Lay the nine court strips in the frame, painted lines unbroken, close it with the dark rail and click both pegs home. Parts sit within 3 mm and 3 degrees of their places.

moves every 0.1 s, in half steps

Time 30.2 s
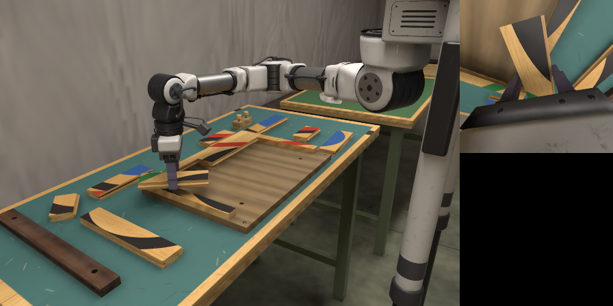C523 R463606459499600499512499401059e532554518

R547502560502426499500
R547500560502426499500
R546500559499430498500e566500531
R543502555499432498500e563506526
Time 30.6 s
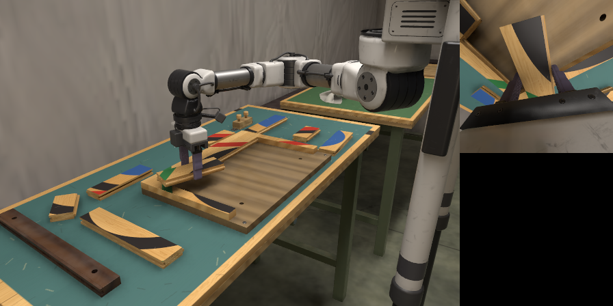C523 R473606471500600499559500419059e545553525

R535508546500444500500
R524514532500460500500
R514514517500478500500
hold
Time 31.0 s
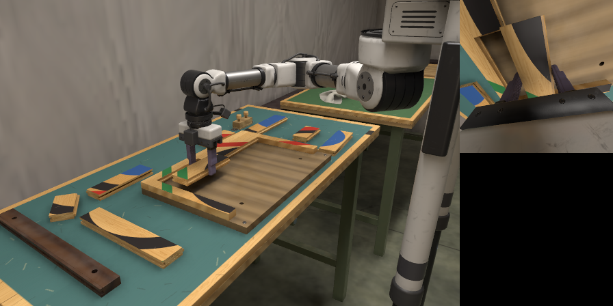C523 R478609478500600499580499440059e553555528

hold
hold
hold
R500514500502498499500
R502530499
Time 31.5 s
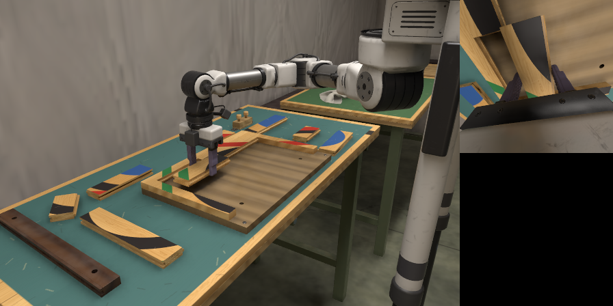C523 R478610478500600499581500441059e553555528

R501536494
R497530495
R492518498
R489508505
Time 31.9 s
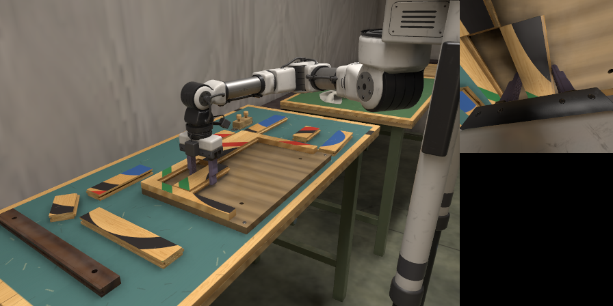C523 R478616478501600500581499441059e552557528

R478502514
R467500522
R463500524
R467500522
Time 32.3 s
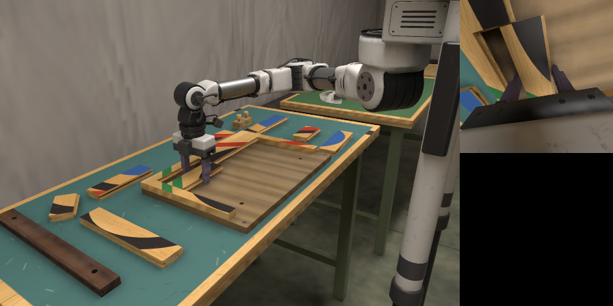C523 R473616482501600500581499441059e550557527

R477500513
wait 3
R500500500
hold
hold
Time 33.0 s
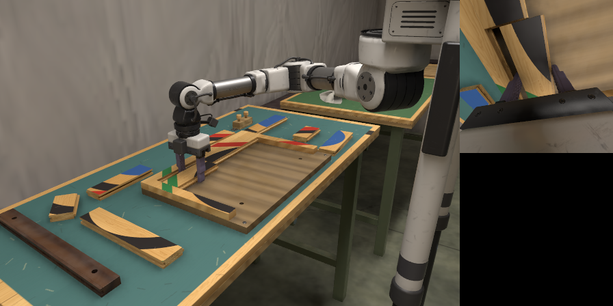C523 R470616484501600500581499441059e549557526

hold
R499500498500500500510
R499500498500500500509
hold
hold
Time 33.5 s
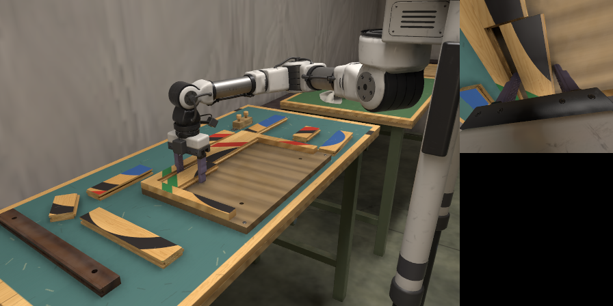C523 R470616483500600500581499441068e548557526

hold
R503498501502500503500
R502496499505500508500
R502492499511500517500
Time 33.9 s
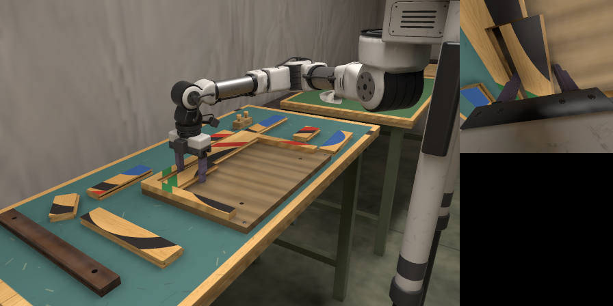C523 R470616483497600502581504441068e549556527

R502488499516500521500
R501486502517500522500
R501488502516500521500
R496492505511500517500
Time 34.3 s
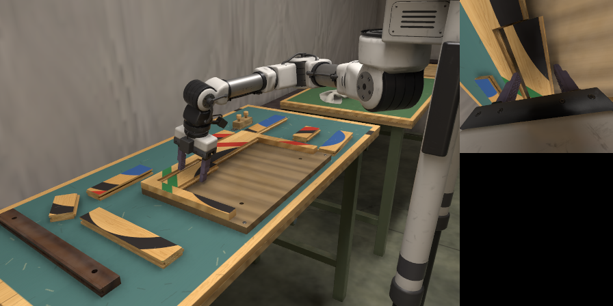C523 R470613484482597513579522443068e553554528

R488496508507500510500
R480498513
R477500515
R478500514
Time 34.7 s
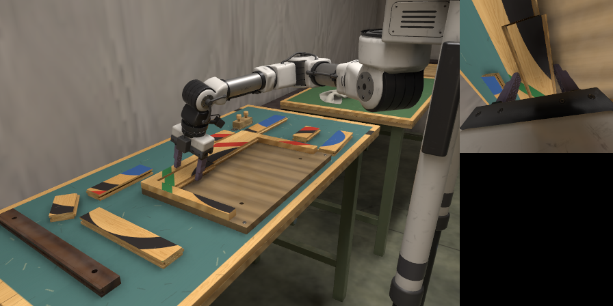C523 R466613486479597515578526443068e553553528

R483500514
hold
hold
hold
R507494496499500498504
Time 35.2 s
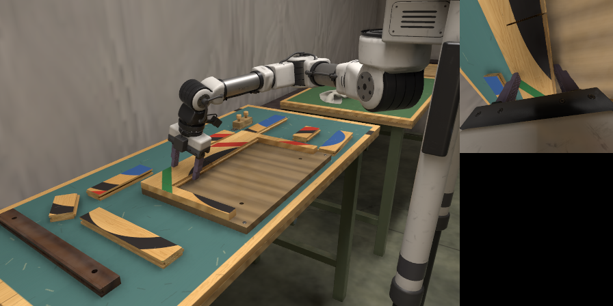C523 R465613487480597515578525443068e552553528

R514484488496500493500
R513468480488494482500
R503458472484486475500
R484468446487466477500
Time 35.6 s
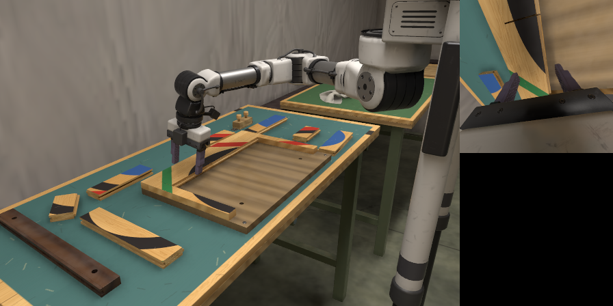C523 R467608484489599508583513445072e549550527

R468488418493444486500e426500467
R457500394497426492500
R453504385499420496500
R450506380499416496500
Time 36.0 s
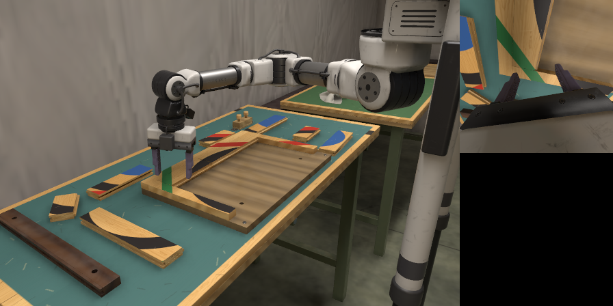C523 R459606465495600501599505488072e533550519

R450506380499416496500
R448506381499416496500
R449506383501416497500
R451504386502418496500e419502410
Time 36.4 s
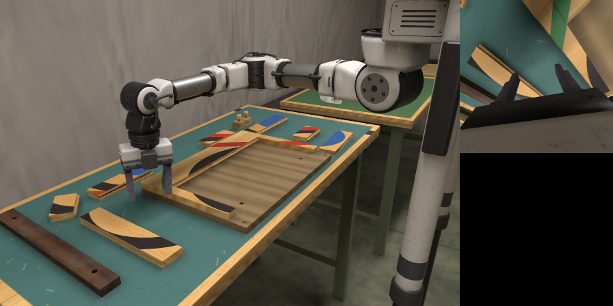C523 R449608441499600499589502545072e514549504

R457504394503424498500
R465504418502442499500
R476502446500460500500
R488502474500480500500
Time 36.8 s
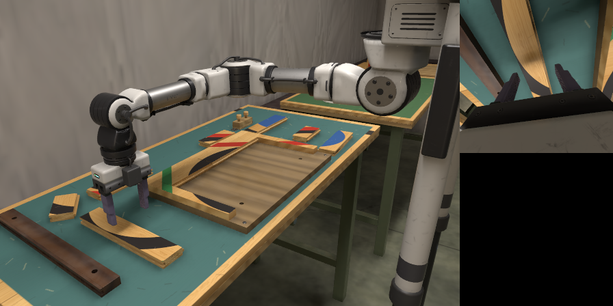C523 R441608424500600501563499578072e503549489

R496500491500492500500
hold
hold
hold
R499518503
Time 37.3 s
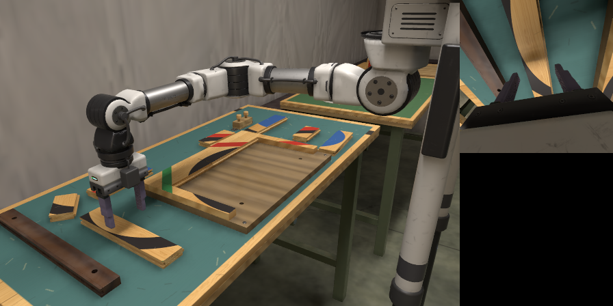C523 R441608422500600501560499580072e502549487

R498536504498502501500
R498550504
R497548502
R498542501
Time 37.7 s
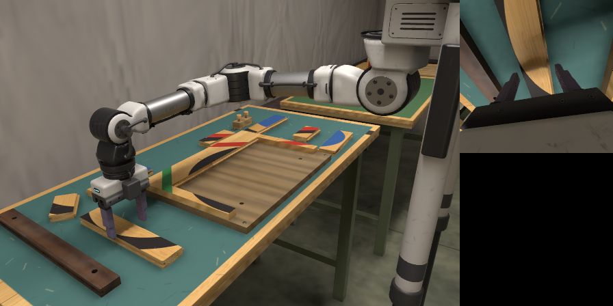C523 R440617423500600500561500579072e503553488

R500532500
R500518500
hold
hold
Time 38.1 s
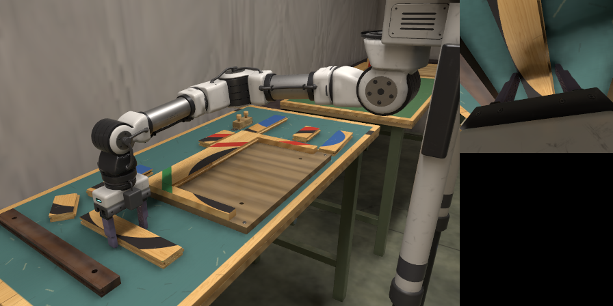C523 R440621423500600500561500579072e503555487

hold
R500500500500500500460
R500500500500500500460
R500500500500500500460
R500500500500500500460
R500500500500500500490
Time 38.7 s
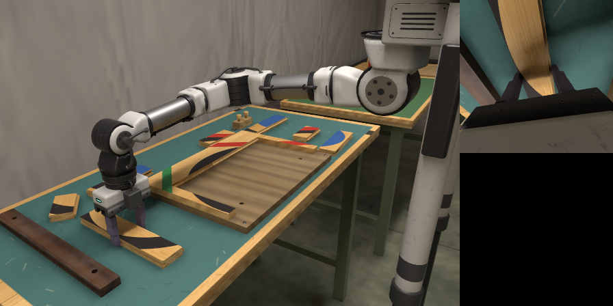C523 R440621423500600500561500579059e503555488

R500500500500500500490
R500490500500500500490
R500470500
R502444503500502500500
R507424510500506500500
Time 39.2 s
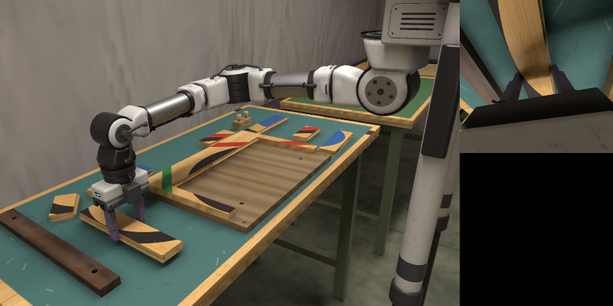C523 R441616423500600500561500579059e503552488

R521428529500520500500
R542454556500538500500e537488557
R561482582500554500500e562504584
R571496597498564501500e578508593
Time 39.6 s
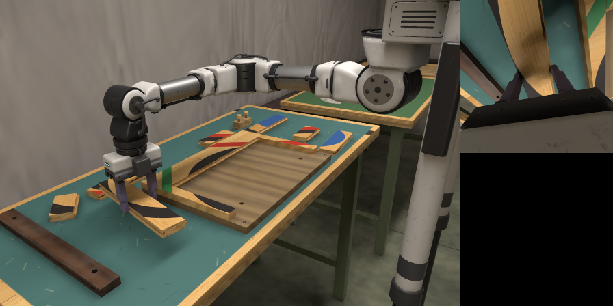C523 R448606433499600500578501563059e510549499

R577502603500570500500e585504590
R578500604499572498500
R578502604499572498500
R579500606499572498500
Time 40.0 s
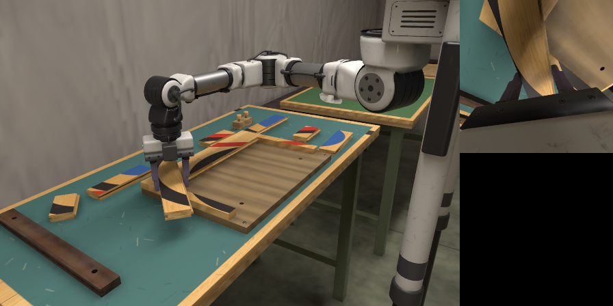C523 R463606454499600500598501518059e528550516

R579502606500572500500
R579500606500572500500
R577502603499570498500
R575502599501568497500e611508535
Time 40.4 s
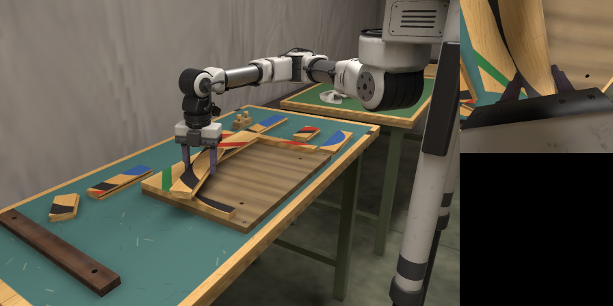C523 R479606475499600500595501469059e552550528

R561506582501556497500
R543512558500540500500
R524514532500522500500
R510508512
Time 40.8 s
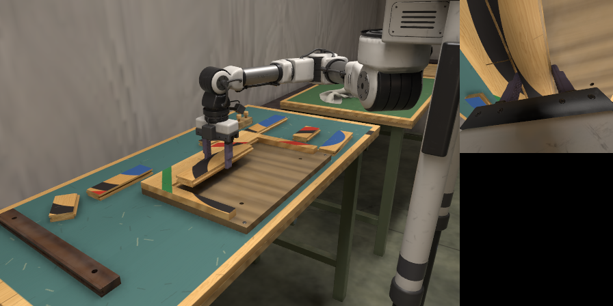C523 R489609487499600500581500441059e567552532

hold
R500498500
hold
R500500500
R502510499
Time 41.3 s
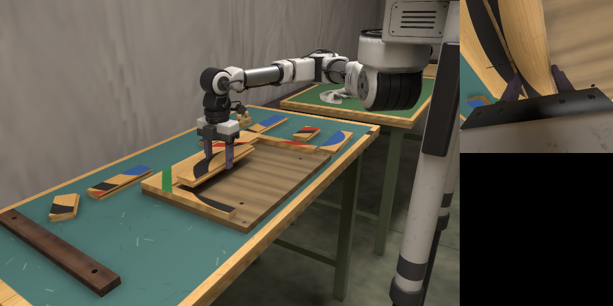C523 R489609488499600500581500441059e568552532

R503522498502502499500
R503528498
R501528497
R497524495
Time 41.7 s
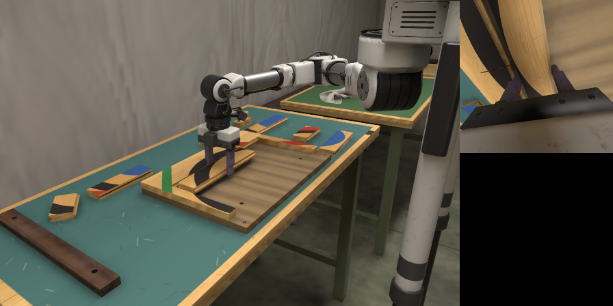C523 R490614488500600501580501440059e568554532

R497516495
R499508496
R499502498
hold
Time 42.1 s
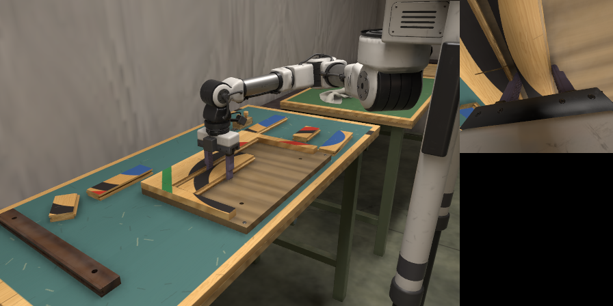C523 R489616487500600501580500440059e567555532

hold
R500500500500500500510
R500500500500500500509
hold
hold
